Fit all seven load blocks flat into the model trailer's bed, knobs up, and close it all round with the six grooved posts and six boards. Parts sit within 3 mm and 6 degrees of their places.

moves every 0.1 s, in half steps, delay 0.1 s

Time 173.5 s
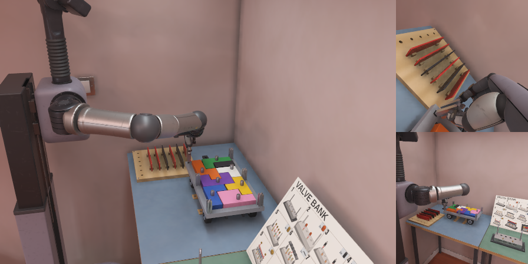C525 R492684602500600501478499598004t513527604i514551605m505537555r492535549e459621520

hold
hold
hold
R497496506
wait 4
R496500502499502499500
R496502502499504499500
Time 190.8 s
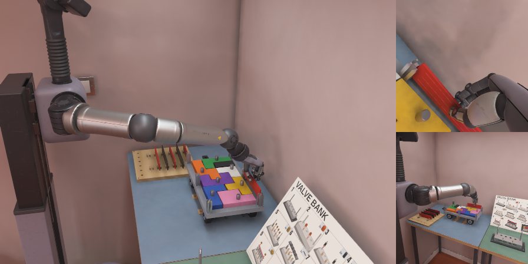C525 R549686549503600497598498522000t513533604i519545605m505546604r492536547e459621519

R499516501
R497510503
R496506502
hold
hold
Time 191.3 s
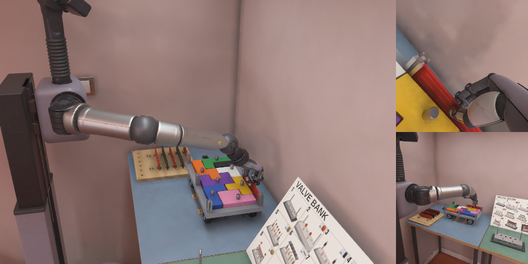C525 R549690549503600497598498522000t513533604i519545605m505546604r492536547e459623519

R499498501
hold
hold
Rt501507498i500496499m500497499
R497496500t500503499i500498499m500499499
Rt500499500i500501500m500501500
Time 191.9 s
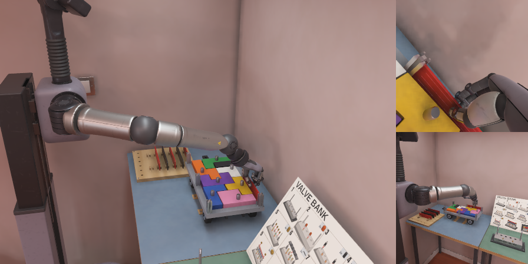C525 R549690549503600497598498522000t513533604i520546605m505546605r492536547e459623520

R497494500t500498500i500502500m500502500
R499482501t500497500i500503500m500503500
R496466504t500496500i499504500m500504500
R486450512t500494500i500507500m500506500r500499504
R471442525t500495500e488462475
